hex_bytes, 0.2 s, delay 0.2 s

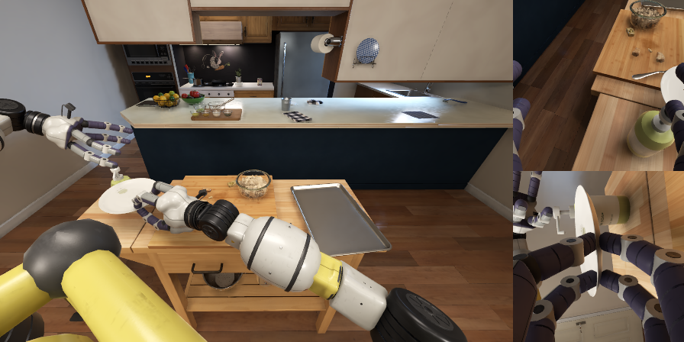R -392 476 526, -87 22 45, 20 97 -9, 0, tips 29 -10 233, 29 12 234, -29 12 234, -29 -11 234. L -597 367 775, 83 48 27, 30 0 -95, 202, tips 30 117 235, 29 -116 235, -29 -117 235, -29 116 235. Camera 602, 0 54 84, 100 0 0

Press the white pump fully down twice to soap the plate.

7FF800801800800800FFF8008008008008008008008008008008008007767E6850800800800000800800800800800800800800800800800800
